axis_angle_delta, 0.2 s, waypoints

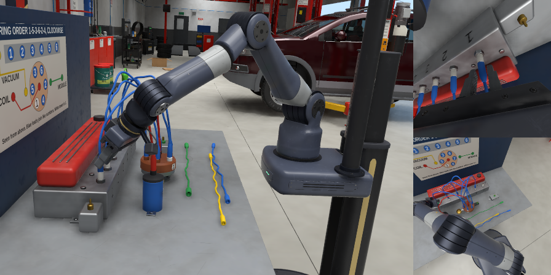R 656 296 955, 56 -21 -80, 34 94 -1, 23. Base. Camera 456 1227 1293, -6 -96 -27, -100 5 6

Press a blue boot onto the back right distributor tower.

position: -3.6 1.4 4.4; rotation: -0.51 -0.86 0.05 0.2
base: 0.0 0.0 0.0
